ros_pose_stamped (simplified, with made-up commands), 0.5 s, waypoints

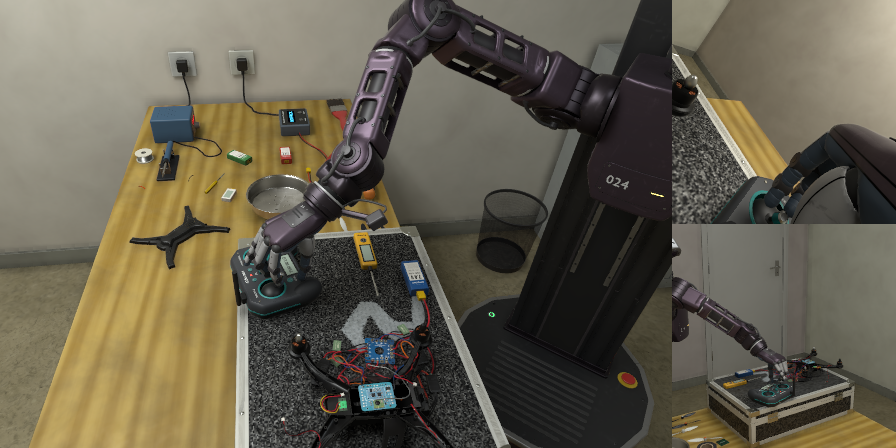R 611 -381 831, 25 -9 -96, 90 -35 27, 29, tips 12 1 105, 18 42 103, 3 42 97, -10 42 99, -24 78 91. Camera 988 -28 1345, -65 -44 -62, -58 81 3
pose: {position: {x: 0.6109, y: -0.3810, z: 0.8315}, orientation: {x: 0.817, y: 0.561, z: 0.078, w: 0.110}}
gripper: {position: 0.0287}
thumb: {thumb_x: 0.0124, thumb_y: 0.0008, thumb_z: 0.1052}
index: {index_x: 0.0177, index_y: 0.0420, index_z: 0.1034}
middle: {middle_x: 0.0027, middle_y: 0.0423, middle_z: 0.0966}
ring: {ring_x: -0.0103, ring_y: 0.0417, ring_z: 0.0992}
little: {little_x: -0.0240, little_y: 0.0781, little_z: 0.0906}

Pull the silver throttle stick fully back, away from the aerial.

pose: {position: {x: 0.6125, y: -0.3819, z: 0.8367}, orientation: {x: 0.814, y: 0.564, z: 0.078, w: 0.112}}
gripper: {position: 0.0334}
thumb: {thumb_x: 0.0122, thumb_y: -0.0027, thumb_z: 0.1052}
index: {index_x: 0.0177, index_y: 0.0454, index_z: 0.1034}
middle: {middle_x: 0.0020, middle_y: 0.0455, middle_z: 0.0972}
ring: {ring_x: -0.0103, ring_y: 0.0452, ring_z: 0.0992}
little: {little_x: -0.0241, little_y: 0.0812, little_z: 0.0891}
